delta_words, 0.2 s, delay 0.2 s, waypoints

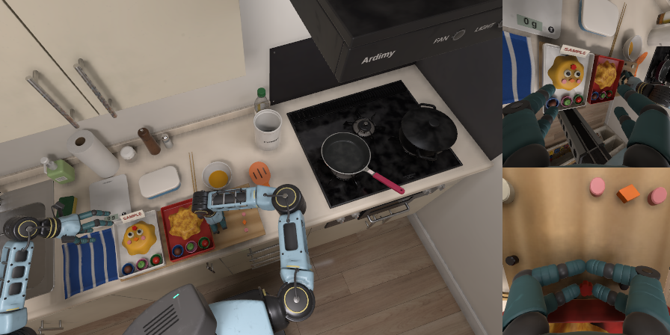R -190 1171 355, 13 99 4, 29 0 -96, 0, tips 18 -8 108, 19 7 107, -19 15 108, -19 -16 108. L -561 951 268, 47 85 24, 75 -53 39, 86, tips 19 51 131, 19 -51 131, -19 -51 131, -19 51 131. Base. Camera 2061, -5 89 45, 100 5 0

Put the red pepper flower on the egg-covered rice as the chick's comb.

R up 21 tipaway 0t500503499i500496498m500494497r500506497 L near 1 tipaway 0 open 1t500500500i500499500m500500500r500500500 B500500500
